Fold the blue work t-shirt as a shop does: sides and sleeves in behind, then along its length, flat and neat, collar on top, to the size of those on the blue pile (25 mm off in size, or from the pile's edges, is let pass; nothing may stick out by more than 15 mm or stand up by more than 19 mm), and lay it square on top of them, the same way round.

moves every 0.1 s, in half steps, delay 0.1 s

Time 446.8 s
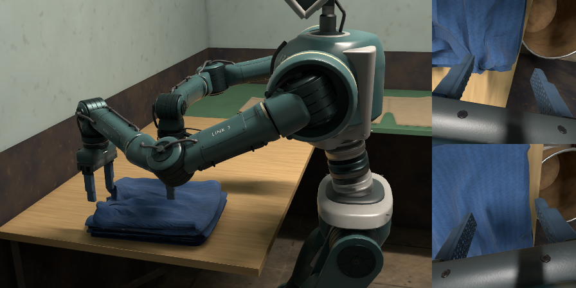C520 R467644555500600500482500402076e492588627 L420647565500600500466500406072e469606510

R509520479500508500500e501514481 L502506493500486500503
R506516484500506500500e501508487 L503508495500490500500
R505512486498504500500 L501506498500492500500
hold
R501502498 L500500500
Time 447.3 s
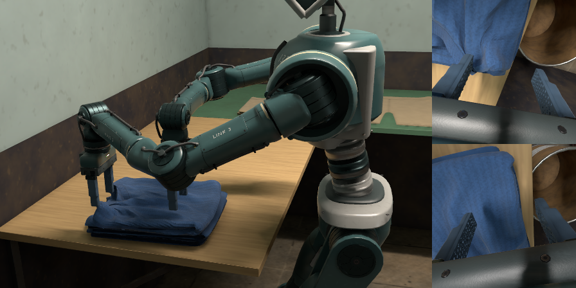C520 R469648551500600500476500403076e492590623 L420649564500600500476500403075e470607509

hold
hold
R500502498502500500497 L501502498502500500497
R500506498504500499500 L501506496502500500494
R499510496506500499497 L501510496504500499500
R499512494508500498491 L501512496506500499495
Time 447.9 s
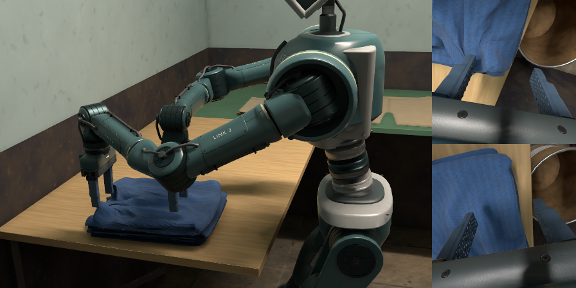C520 R469649550501600502476502403070e492590621 L420650564500600501476501403069e470608507

R499516494508500498500 L502514493508500498500
R499518494508502498495 L502518491508500498495
R499520496508500498500 L500520494510500498500
R499522496510500498495 L501520496510502498494
R500522498510500498500 L501520498508502498500
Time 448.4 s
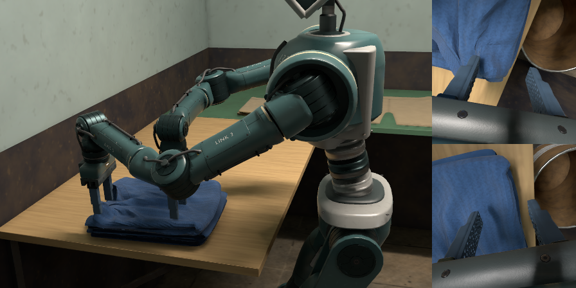C520 R469654549503600509476509403055e492592615 L421654562502600509476509403055e472611504

R500522498508500498500 L501520498508500498500
R500524500506500500500 L501524498506500499500
R500526500504500501500 L501526498504500499500
R500526500502500500500 L500524500504500499500
R500526500501500498497 L500524500504500499497
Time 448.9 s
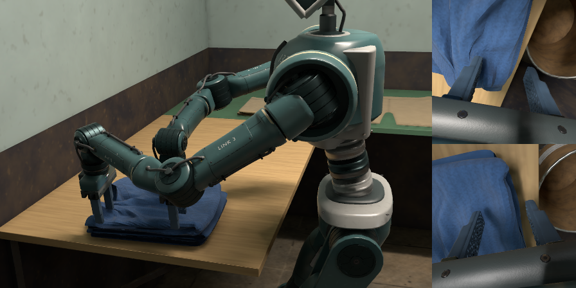C520 R469661548503599515476516404054e493595610 L421660561503599514476515404053e474614502

R500524500502500500500 L500524502
R500522500502500500500 L500522502502500500500
R500516500502500500500 L500516500
R500512500 L500510500
L500506500
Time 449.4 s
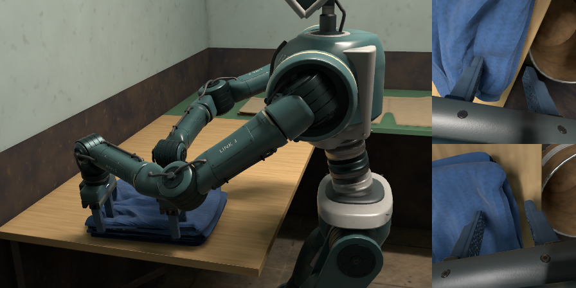C520 R469666548504598517476517405051e494597608 L421665562504599516476517404050e475615502

hold
hold
hold
hold
R500500502500500500495 L500500502500500500495
R501500506500500500490 L501500504500500500490
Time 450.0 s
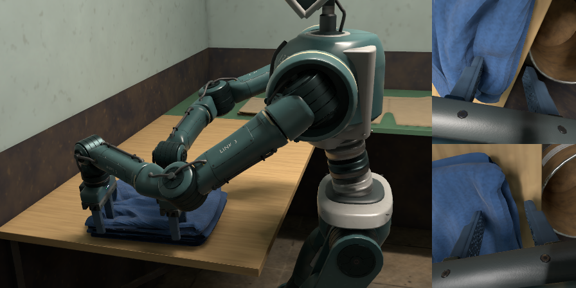C520 R469666548504598517476518405051e494597608 L421666562504599517476517404046e475616503

L501500506
R501500506500500500493 L501500506500500500495
R501500506 L501500506
R501502506500500500492 L501500506500500500490
R501502506 L501500506500500500490
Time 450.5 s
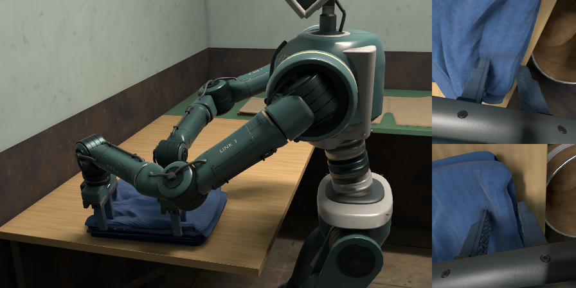C520 R469666550504598517476518405031e494597610 L422666563504598517476517404031e475616503

R501500506500500500496 L501500506500500500497
R501500506 L501500506
R501502506500500500494e498494507 L501500506500500500494
R501502506 L502500508
R501502506500500500494 L502500508500500500494
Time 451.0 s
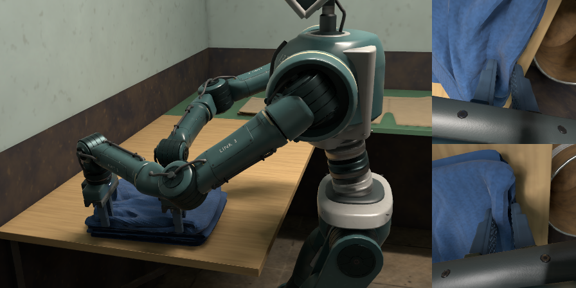C520 R470666551504598518476518405019e494596611 L422665564504599517476517404018e475616504

R502502508 L500500506
R500502508500500500495 L500502506500500500496
R500502508 L501502506
R502502508 L501502506
hold
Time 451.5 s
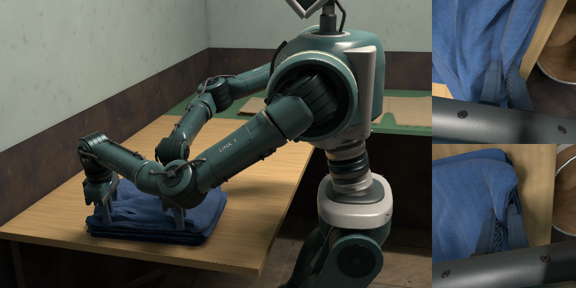C520 R470666553504598517476518405010e493596613 L422665566504599517476517404009e475616505

hold
hold
R499502502500500498503
hold
R500502502500500500496
hold
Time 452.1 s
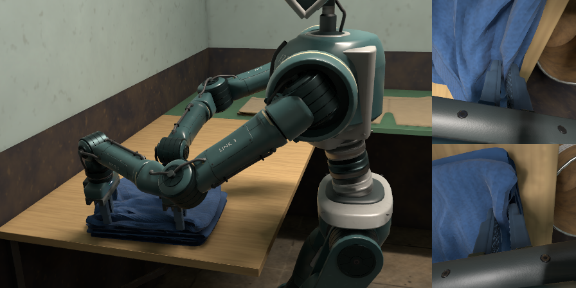C520 R470666553504598517476517404014e493596614 L423665566504599517476517404009e475616506

hold
R500500500 L500500500
hold
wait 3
R500502500500500500495 L500502500500500500497
R500502500500500500495
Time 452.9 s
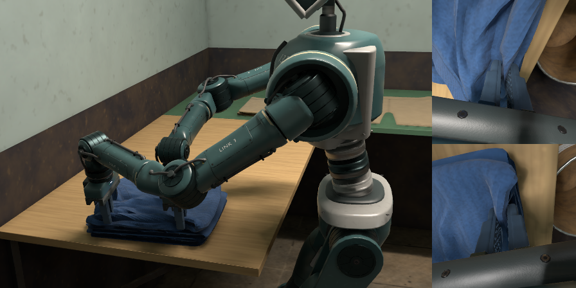C520 R470666553504598517476517404007e493596614 L423665566504599517476517404008e475616505

hold
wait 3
L498502500500500500490
hold
hold
hold
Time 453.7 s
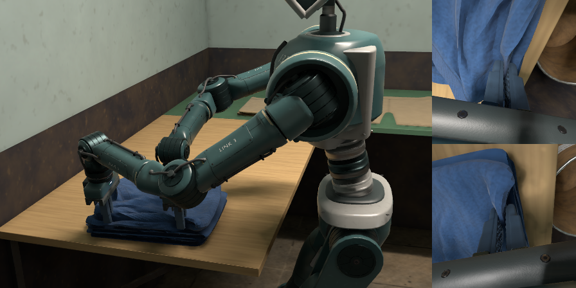C520 R470666553504598517476517404007e493596614 L422665566504599517476517404004e475616506

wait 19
L499502496498500500510
L498502492496500501522
L497502488496500501500
L497502486496500501523
L495504487
L495502489498500500517
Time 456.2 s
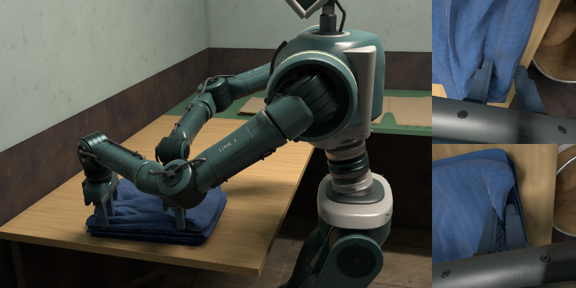C520 R470666553504598517476517404007e493596614 L422665564503599514476514404037e475615504

L497502488502500500500
L497502488504500499511
L497504488508500498500
L498506490512500497500
L499508494516500496500
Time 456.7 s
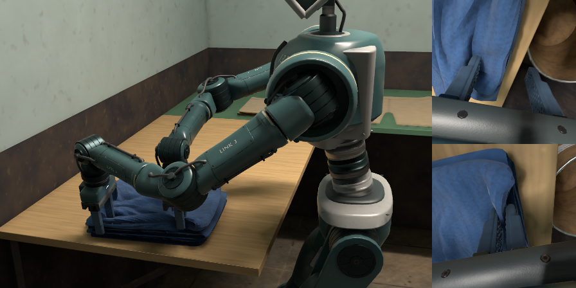C520 R470666553504598517476517404007e493596614 L421666561504598518476518405057e476616501

L500506498517500496500
L500506500517500496500
L500506502517500496500
L500504502514500497500
L500502502
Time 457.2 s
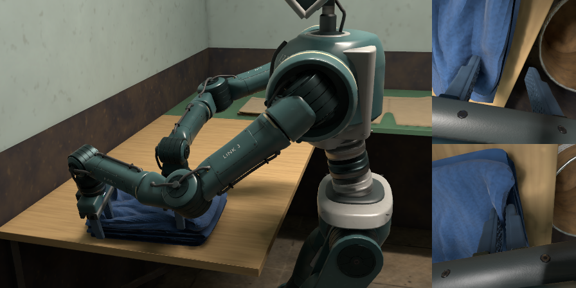C520 R470666553504598517476517404007e493596614 L421667560508594533477534409057e478619498

L500502502502500500500
hold
L500500500
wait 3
L501500504500500500492
L501500506500500500485
